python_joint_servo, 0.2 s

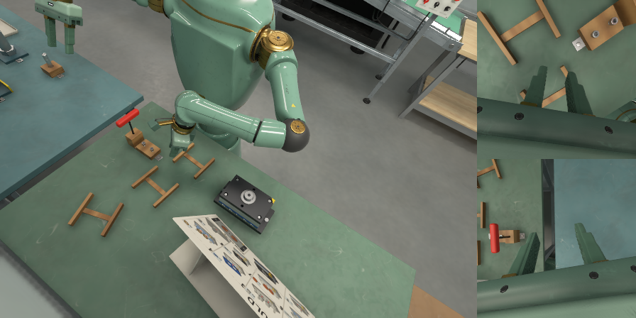R joints 102 64 -65 123 -133 116 9, 465 -273 311, 46 8 -88, 18 -98 0, 51. L joints 87 44 -85 120 -133 91 1, 449 122 113, 20 -22 -96, -74 -67 0, 27. Torso joints 322. Base. Camera 772 482 798, -52 -20 -83, -54 83 14
right.servo_j([1.774, 1.120, -1.131, 2.152, -2.313, 2.030, 0.152])
right.gripper.move(0.051)
left.servo_j([1.514, 0.774, -1.484, 2.099, -2.324, 1.593, 0.024])
left.gripper.move(0.027)
torso.move(0.322)
base.move(0.000, 0.000, 0.000)

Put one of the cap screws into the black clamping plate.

right.servo_j([1.773, 1.121, -1.130, 2.152, -2.311, 2.028, 0.152])
left.servo_j([1.515, 0.620, -1.499, 1.998, -2.275, 1.546, -0.133])
